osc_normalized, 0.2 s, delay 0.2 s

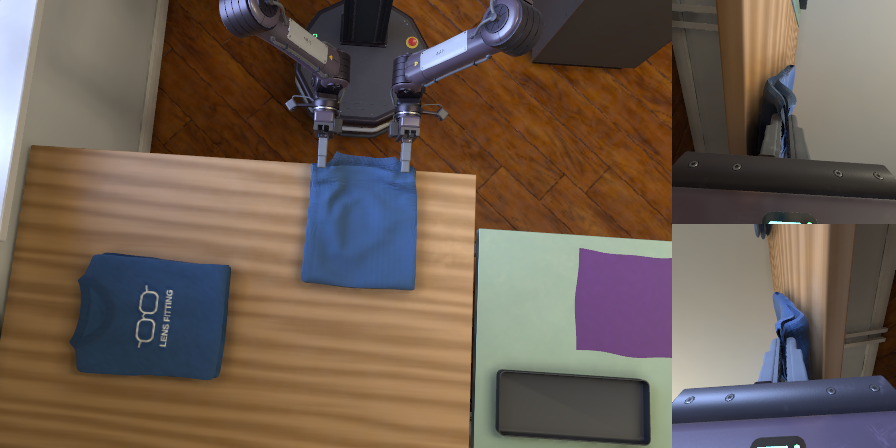R 578 -100 842, 99 1 -14, -14 0 -99, 6. L 575 108 840, 99 0 -14, 14 1 99, 6. Base. Camera 907 -52 2074, -14 0 -99, -7 100 1

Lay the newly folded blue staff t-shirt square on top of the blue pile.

[-0.064, -0.001, -0.031, 0.003, -0.021, -0.001, 1.00, -0.065, 0.001, -0.030, 0.005, -0.025, 0.000, 1.00, 0.000, 0.000, 0.000]
